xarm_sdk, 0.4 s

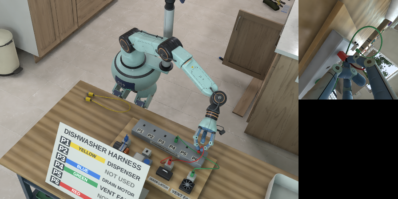R 433 637 93, 83 7 -55, 54 14 83, 13, tips 0 28 101, 8 1 143, -8 0 142. Base. Camera 1374 736 1333, -64 -26 -72, -46 88 9
arm.set_servo_cartesian([433.4, 636.5, 93.3, 123.7, 4.4, 97.7])
arm.set_gripper_position(80)
arm.move_thumb(0.0, 27.9, 101.4)
arm.move_index(8.1, 0.8, 142.7)
arm.move_middle(-8.0, 0.4, 142.2)
base.move(0.0, 0.0, 0.0)

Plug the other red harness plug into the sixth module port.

arm.set_servo_cartesian([432.7, 636.4, 94.4, 123.7, 4.3, 97.7])
arm.set_gripper_position(177)
arm.move_thumb(0.0, 28.0, 100.7)
arm.move_index(19.1, 8.4, 142.4)
arm.move_middle(-18.7, 8.2, 141.8)
base.move(0.0, -0.1, 0.0)
